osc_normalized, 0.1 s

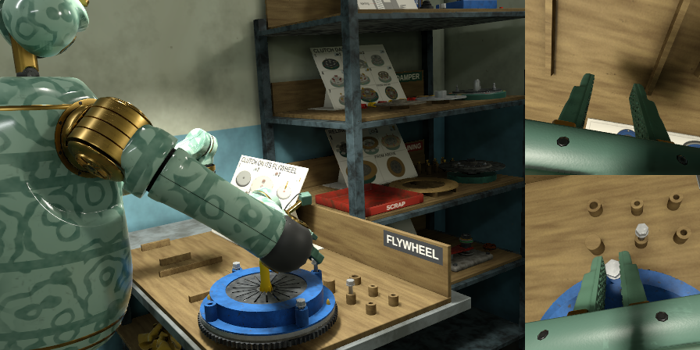R 563 -207 140, 69 -13 -71, -19 -98 0, 16. L 550 152 185, -1 0 -100, 30 95 0, 40. Base. Camera -384 -945 577, 72 67 -19, 67 -74 -7

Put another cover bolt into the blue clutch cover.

[0.000, 0.003, -0.032, 0.000, 0.000, 0.000, 1.00, 0.000, 0.000, 0.000, 0.000, 0.000, 0.000, 0.28, 0.000, 0.000, 0.000]
